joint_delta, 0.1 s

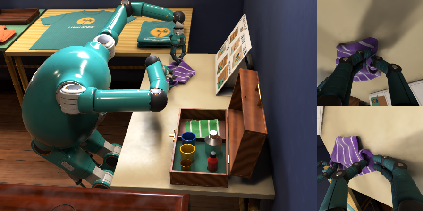R joints 117 22 -74 104 -120 64 46, 421 235 823, 25 56 -79, -32 -73 -61, 14, tips 0 -17 146, 12 14 146, -12 14 146. L joints 110 112 -86 98 -61 78 44, 447 457 839, 0 -26 -97, 81 56 -15, 0, tips 0 5 146, 12 -4 146, -12 -7 147. Torso joints 325. Base. Camera 640 -1384 1825, -14 81 -57, 99 13 -6

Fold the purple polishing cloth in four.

R506481497519477538564504t500500500i500504501m500505501 Lt500473483i500519490m500522488 B500500500
